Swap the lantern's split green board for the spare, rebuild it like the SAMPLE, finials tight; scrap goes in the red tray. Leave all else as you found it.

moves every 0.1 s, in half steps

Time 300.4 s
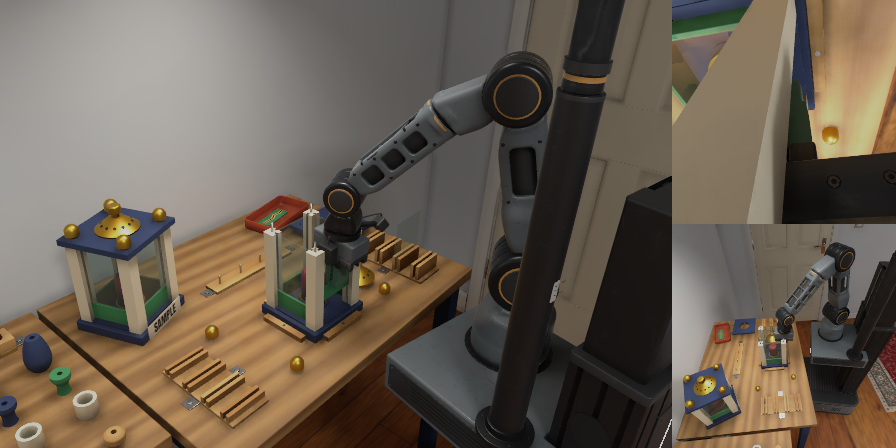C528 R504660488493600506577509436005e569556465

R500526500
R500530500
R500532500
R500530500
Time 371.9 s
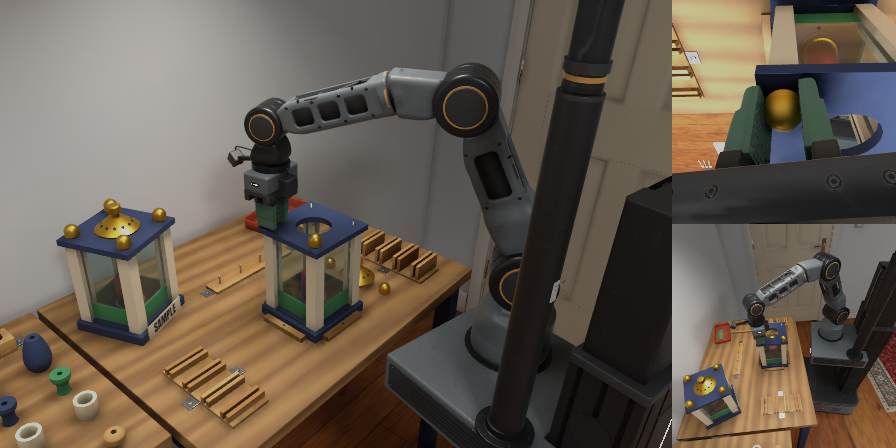C528 R473630493500600500551500586025e552562469

R500504500500508500500
R500504500500548500500
R500502500500594500500
R500502500500616500500
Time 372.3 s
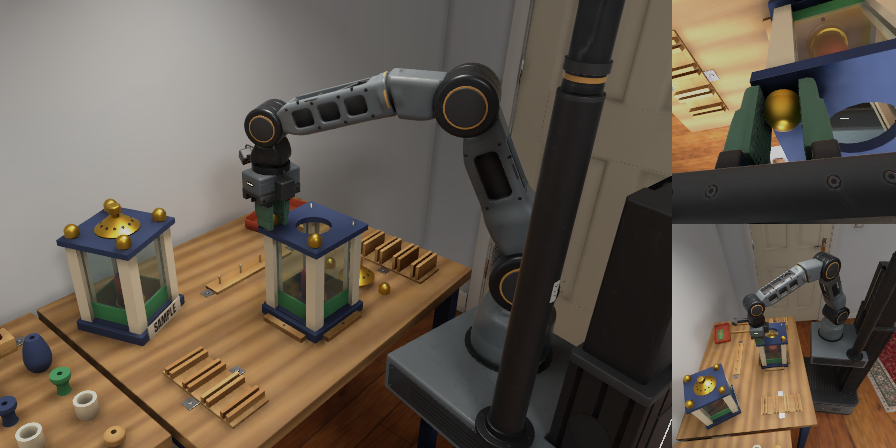C528 R473630493500600500577500564025e552562469

R501502503498620499500
R501502503498622499500
R502502501500622500500
R502502501500620500500
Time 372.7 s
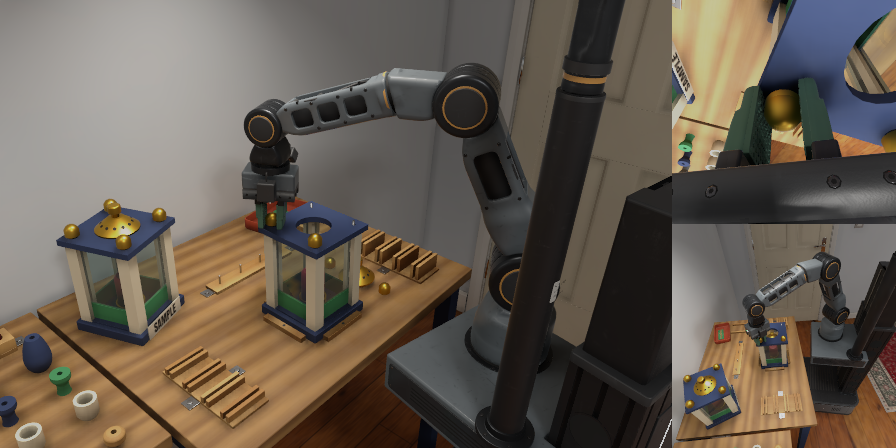C528 R473630493500600500598500480025e552562469

R503502502498620499500
R503502502498622499500
R504502500499622497500
R504502500499622497500
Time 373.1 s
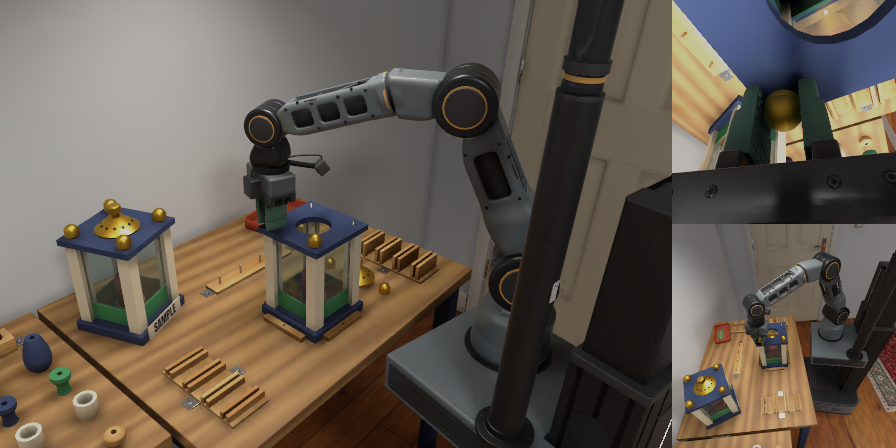C528 R472630493499600500546501411024e552562469

R504502500498622499500
R504502500498620499500
R504502500497620498500
R506502499497622498500
